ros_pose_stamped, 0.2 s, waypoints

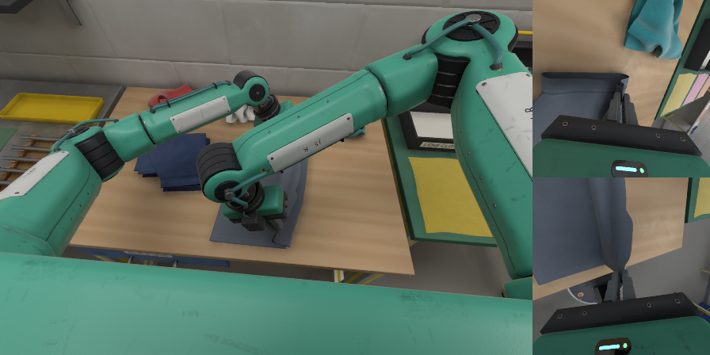R 332 6 926, 0 -41 -91, 0 -91 41, 6. L 623 -29 872, 0 -56 -83, -1 -83 56, 5. Base. Head 5 57. Camera 126 7 1433, 54 5 -84, 9 -100 0
right_pose: {position: {x: 0.3324, y: 0.0059, z: 0.9264}, orientation: {x: 0.978, y: 0.001, z: 0.000, w: 0.211}}
right_gripper: {position: 0.0059}
left_pose: {position: {x: 0.6226, y: -0.0287, z: 0.8724}, orientation: {x: 0.956, y: -0.004, z: 0.001, w: 0.293}}
left_gripper: {position: 0.0051}
base: {forward: 0.0000, left: 0.0000, turn_left: 0.000}
head: {pan: 0.086, tilt: 0.996}

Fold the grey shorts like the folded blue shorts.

right_pose: {position: {x: 0.3315, y: 0.0279, z: 0.9068}, orientation: {x: 0.974, y: 0.001, z: 0.002, w: 0.229}}
right_gripper: {position: 0.0073}
left_pose: {position: {x: 0.6228, y: -0.0186, z: 0.8631}, orientation: {x: 0.948, y: -0.005, z: 0.001, w: 0.318}}
left_gripper: {position: 0.0000}
